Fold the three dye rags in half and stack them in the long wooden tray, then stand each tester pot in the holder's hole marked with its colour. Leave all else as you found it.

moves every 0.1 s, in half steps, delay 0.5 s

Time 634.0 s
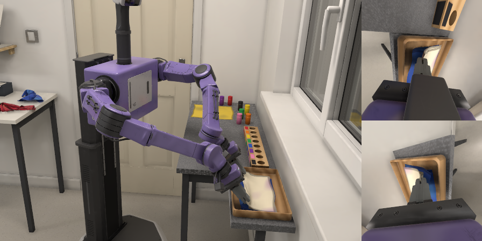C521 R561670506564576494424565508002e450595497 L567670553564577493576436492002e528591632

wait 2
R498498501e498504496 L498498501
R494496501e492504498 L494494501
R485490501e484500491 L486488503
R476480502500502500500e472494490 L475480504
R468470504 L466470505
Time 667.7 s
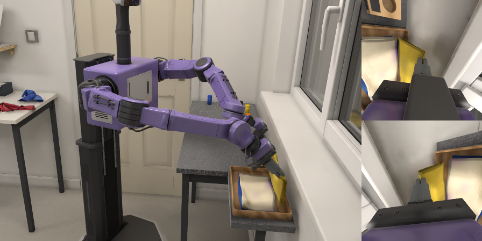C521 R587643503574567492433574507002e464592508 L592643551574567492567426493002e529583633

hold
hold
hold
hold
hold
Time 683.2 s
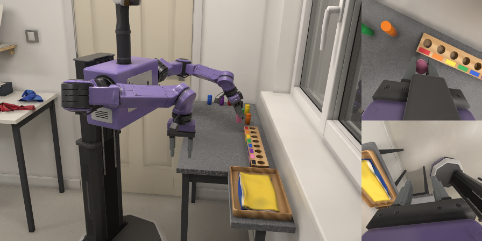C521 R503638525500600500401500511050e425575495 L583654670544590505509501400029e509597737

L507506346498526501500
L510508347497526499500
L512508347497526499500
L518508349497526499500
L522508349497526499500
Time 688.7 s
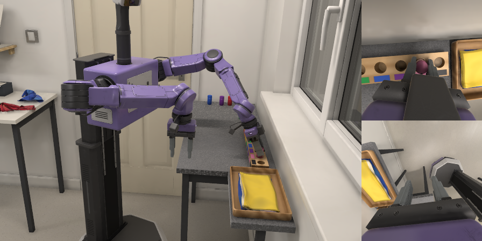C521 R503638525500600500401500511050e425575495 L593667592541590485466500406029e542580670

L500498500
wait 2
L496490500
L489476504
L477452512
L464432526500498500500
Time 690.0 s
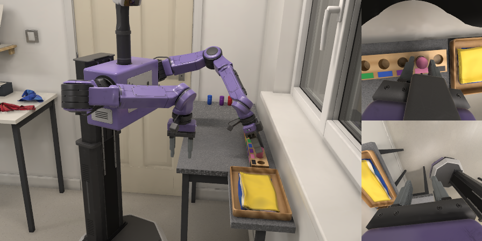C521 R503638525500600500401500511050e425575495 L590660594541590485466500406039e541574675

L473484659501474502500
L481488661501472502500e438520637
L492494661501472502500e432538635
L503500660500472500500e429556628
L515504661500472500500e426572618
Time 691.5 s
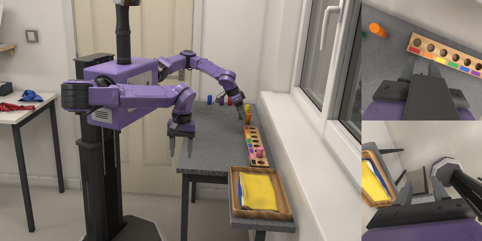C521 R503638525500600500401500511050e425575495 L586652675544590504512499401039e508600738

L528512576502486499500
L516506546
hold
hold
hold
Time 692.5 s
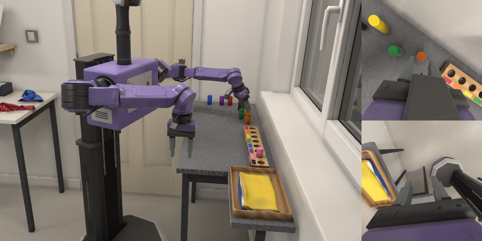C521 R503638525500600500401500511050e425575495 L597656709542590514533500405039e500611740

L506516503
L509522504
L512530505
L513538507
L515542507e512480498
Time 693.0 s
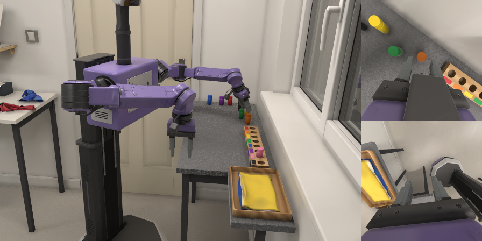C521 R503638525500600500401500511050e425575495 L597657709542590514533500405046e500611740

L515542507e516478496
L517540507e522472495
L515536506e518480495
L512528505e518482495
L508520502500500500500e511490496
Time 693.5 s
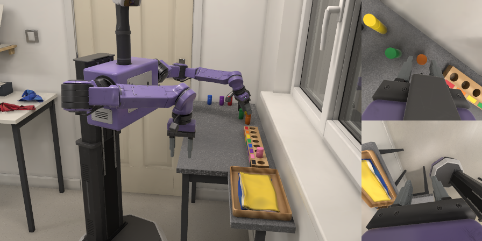C521 R503638525500600500401500511050e425575495 L599663710542590514533500405046e501610740

hold
hold
hold
hold
hold
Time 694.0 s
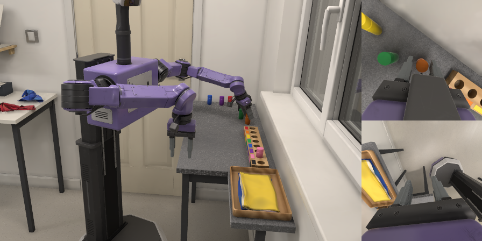C521 R503638525500600500401500511050e425575495 L602669711541590514533500406046e504605739

L500500500500500500496
hold
L500500500500500500496
hold
L500500500500500500496
hold
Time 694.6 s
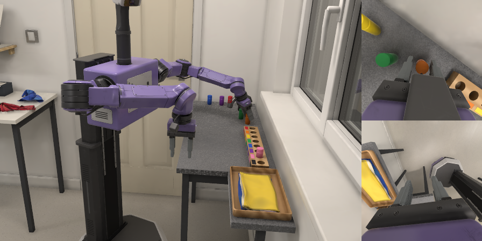C521 R503638525500600500401500511050e425575495 L602669711541590514533500406042e505605739

L500500500500500500496
hold
L500500500500500500496
hold
L500498500500500500496
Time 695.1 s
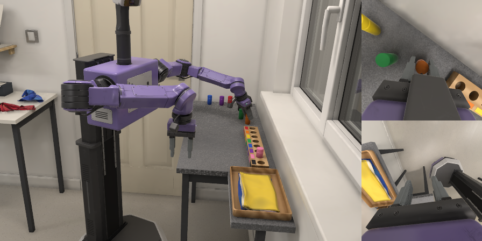C521 R503638525500600500401500511050e425575495 L602669711541590514533500406030e505605739

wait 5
L497492499
L494480497500502500500
L487458489500506500500
L481442474500508500500
L477438446500514500500
L477444417500520500500
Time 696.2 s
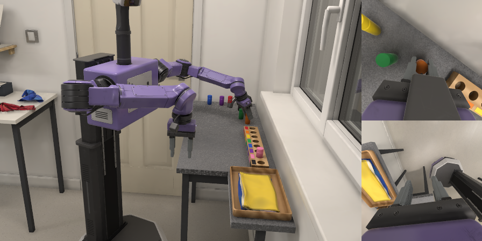C521 R503638525500600500401500511050e425575495 L602669711541590514533500406029e505605739

L484458392500526500500
L490472378500530500500
L498486371500532500500
L502494367500534500500
L505500367498534501500
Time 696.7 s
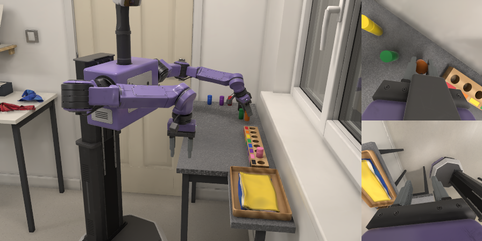C521 R503638525500600500401500511050e425575495 L599660705542590512527500404029e503607740

L508504368498534501500
L505510376498530501500
L505514388498524501500
L505520417
L506522449
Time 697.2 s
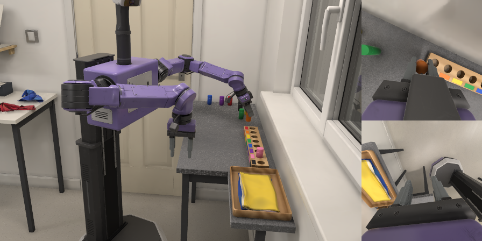C521 R503638525500600500401500511050e425575495 L599657684544590505510501400029e513592735

L505518477
hold
hold
hold
hold
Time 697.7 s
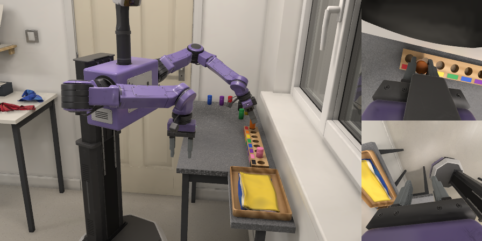C521 R503638525500600500401500511050e425575495 L600659663544590498493501400029e523580723

L502502499
L504504500
L504506500
L504506500
L502508499
L500510500
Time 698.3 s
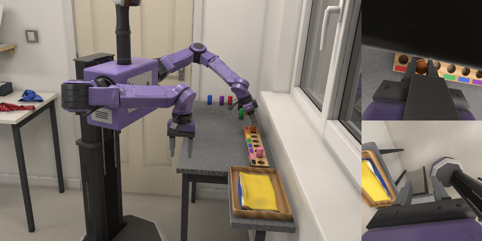C521 R503638525500600500401500511050e425575495 L600660662544590497493500400029e524580722

L500512500
L500512500
L500512500
L500512500
L500512500
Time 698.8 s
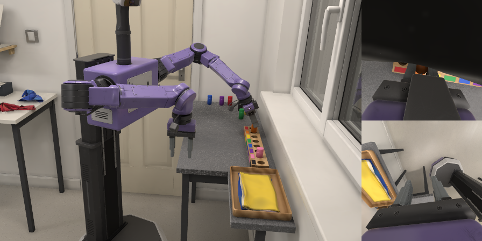C521 R503638525500600500401500511050e425575495 L601662662544590497493500400029e525580721

L500514500
L500514500
L500514500
L500512500
L500512500
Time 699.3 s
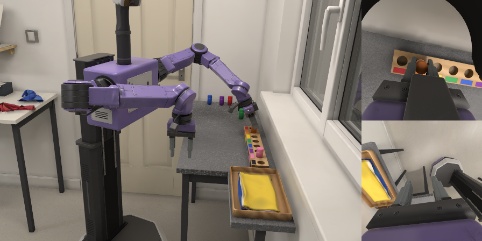C521 R503638525500600500401500511050e425575495 L601664662544590497493500400029e526581721

L500512500
L500512500
hold
hold
L500500500
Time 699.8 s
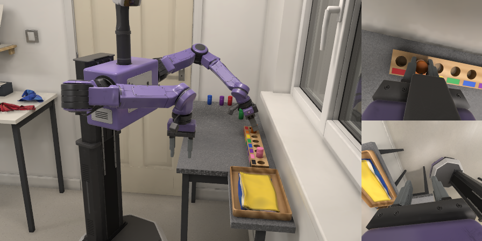C521 R503638525500600500401500511050e425575495 L601667662544590497493500400029e526581720

hold
hold
hold
hold
hold
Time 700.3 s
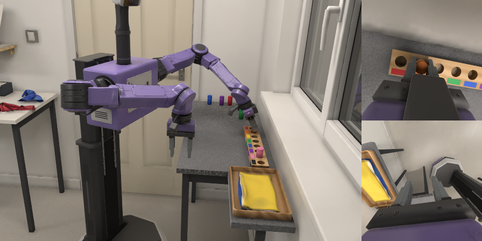C521 R503638525500600500401500511050e425575495 L601667662544590497493500400029e527581720

L500500500500500500510
hold
hold
hold
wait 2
L494490501
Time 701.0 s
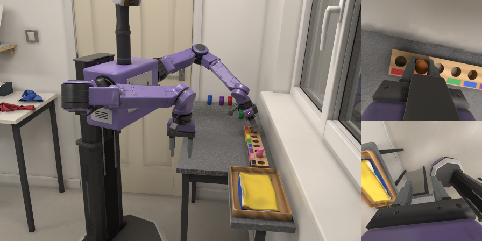C521 R503638525500600500401500511050e425575495 L601667662544590497493500400039e527581720

L488478502
L475452504
L462432514500498500500
L445428546500490500500
L434436579500484500500
L432454610500476500500e387658598
L438466625498472501500e378692578
L450478639499468503500e384678550
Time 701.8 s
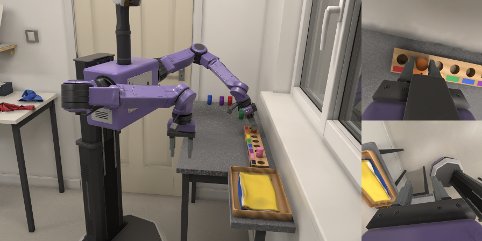C521 R503638525500600500401500511050e425575495 L597661663544590497493500400039e524581723

L463484653501464502500e392640527
L478494660501462502500
L493500663503460501500
L509510666503460501500
L520518662503462501500
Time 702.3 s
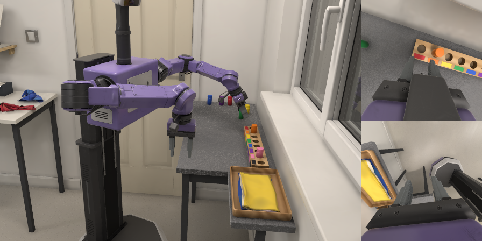C521 R503638525500600500401500511050e425575495 L587652683544590502508499400039e504605739

L527524649503464501500
L528526631503470501500e491494505
L526524602503476501500
L520518574501482502500
L514510542
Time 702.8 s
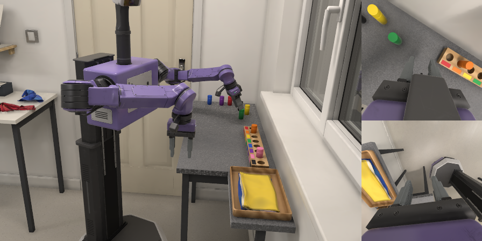C521 R503638525500600500401500511050e425575495 L586652709542590512529499404039e490619741

hold
L503502510502498499500
hold
hold
hold
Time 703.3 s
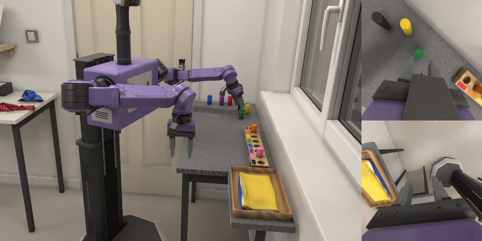C521 R503638525500600500401500511050e425575495 L591656728539590518543500410039e490618742

L500504500500500500507
L503508501
L505514504
L506522506
L509530509499500498500
L512536509
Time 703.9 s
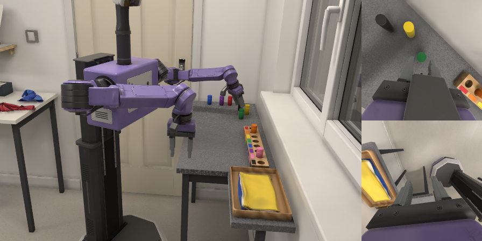C521 R503638525500600500401500511050e425575495 L591657729539590519544500410044e490618742

L514540508
L516540509
L515538507
L514534508
L510526506
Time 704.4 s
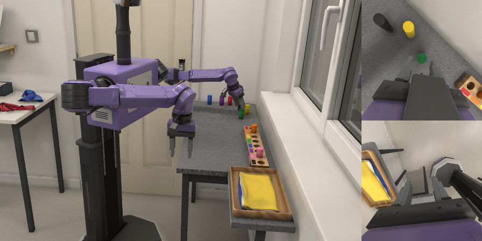C521 R503638525500600500401500511050e425575495 L592661730539590519544500410046e490618742

L506518503
hold
hold
L500502500
hold
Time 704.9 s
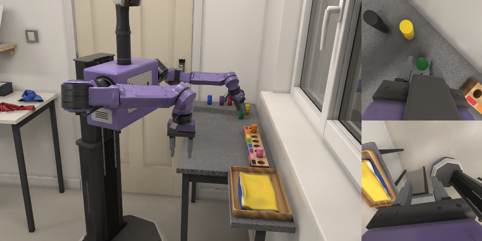C521 R503638525500600500401500511050e425575495 L595667731540590519544500410046e492619741

hold
L500500500500500500496
hold
L500500500500500500496
L500500500500500500496
L500500500500500500496
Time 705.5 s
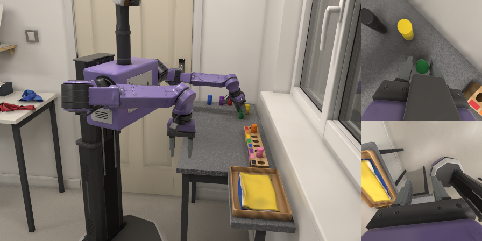C521 R503638525500600500401500511050e425575495 L596669732540590519544500410046e492619741

L500500500500500500496
L500500500500500500496
L500500500500500500496
L500500500500500500496
L500500500500500500496
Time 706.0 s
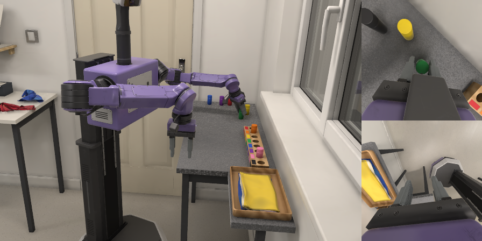C521 R503638525500600500401500511050e425575495 L596669732540590519544500410034e492619741

hold
L500500500500500500496
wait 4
L497490499
L494476494
L489454481500504500500
L484438463501510502500e495494503
L480434429501518502500
L476442402501524502500
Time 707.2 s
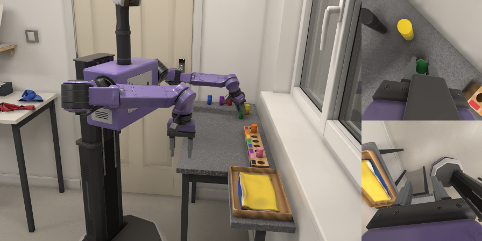C521 R503638525500600500401500511050e425575495 L596669732540590519544500410029e492619741

L478456376500528500500
L480468363500532500500
L480478356500534500500
L481482353498538501500e537476493
L480486351498540501500e542468493
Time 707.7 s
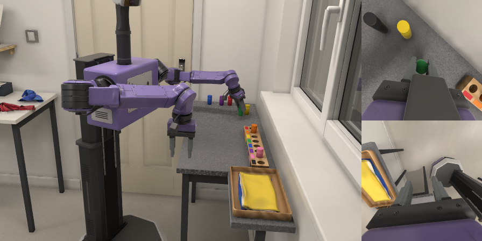C521 R503638525500600500401500511050e425575495 L593661726540590517539500408029e491617741

L480488351498542501500
L482492350498542501500
L485496351498542501500
L492500352497536499500
L500504354499530498500
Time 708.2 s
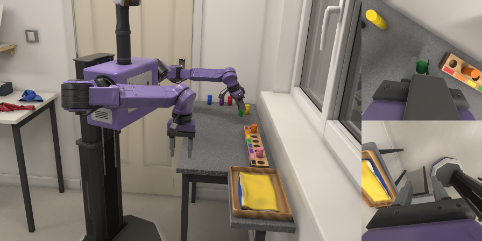C521 R503638525500600500401500511050e425575495 L590655701543590509519501402029e497613741

L513506356499520498500
L524510357498512501500
L536512357
L543514358
L545516366
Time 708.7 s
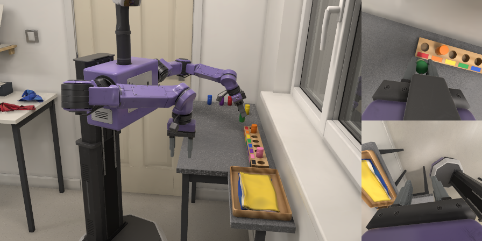C521 R503638525500600500401500511050e425575495 L587654671544590497492501400029e510596736

L539520380497502499500
L532524412
L522526445
L514520472
L508512489
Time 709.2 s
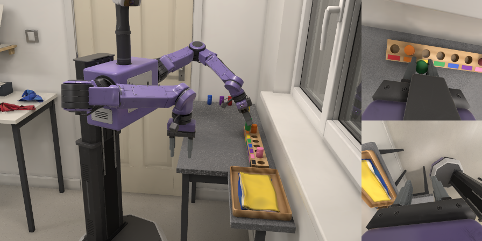C521 R503638525500600500401500511050e425575495 L593656646543590495487501401029e529575714

hold
hold
hold
hold
L500502500
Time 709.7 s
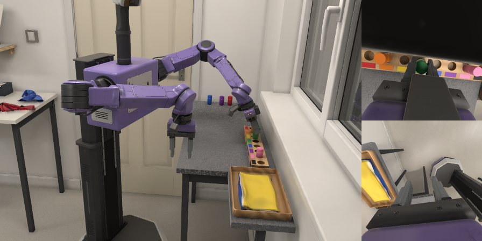C521 R503638525500600500401500511050e425575495 L597660634543590494487500401029e535574703

L500504500
L500506500
L500508500
L500510500
L498512501
L498512501
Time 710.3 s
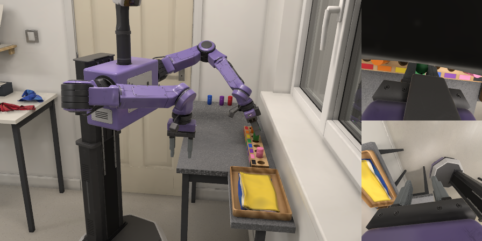C521 R503638525500600500401500511050e425575495 L598661634543590494487500401029e535575702

L498512501
L500512500
L500512500
L500512500
L500514500
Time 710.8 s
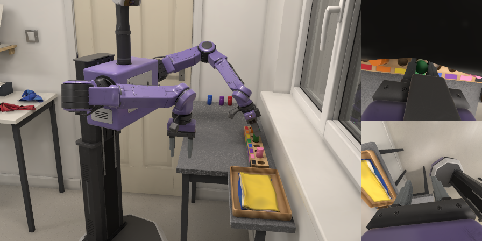C521 R503638525500600500401500511050e425575495 L598663634543590494487500401029e536575702

L500514500
L500514500
L500512500
L500512500
L500512500
